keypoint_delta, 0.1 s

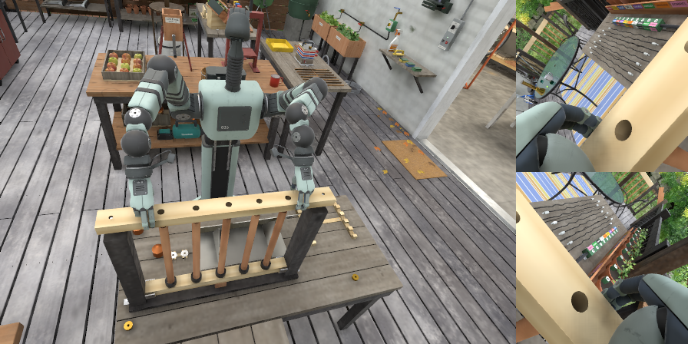R -206 650 472, -1 100 -1, 27 0 -96, 52, tips 13 6 105, 20 71 105, 5 71 105, -8 36 47. L 221 651 588, 0 100 0, -26 0 97, 52, tips 13 -7 105, 20 -71 105, 5 -72 105, -8 -36 47. Base. Camera 1814, 10 68 73, 99 -15 0

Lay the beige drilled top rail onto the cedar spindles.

R499504501505500485497500513t502532494i499482498m500484496r500500500 L499505500505499487497499515t502468493i499517498m500517496r500500500
